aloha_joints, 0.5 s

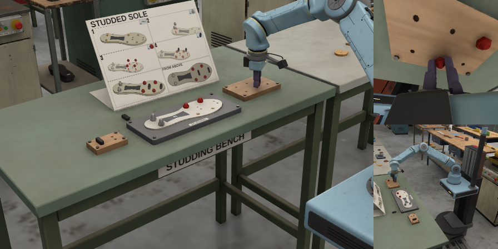R joints 29 58 37 69 -56 75 -41, 690 -127 918, 0 -1 -100, 50 -86 1, 15. Torso joints 527. Base. Camera -480 1065 1608, 71 -54 -45, -62 -79 -3
[0.510, 1.015, 0.647, 1.208, -0.981, 1.305, -0.716, 0.22, 0.527, 0.000, 0.000, 0.000]

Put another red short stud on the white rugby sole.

[0.473, 0.927, 0.726, 1.284, -1.004, 1.364, -0.985, 0.00, 0.528, 0.000, 0.000, 0.000]
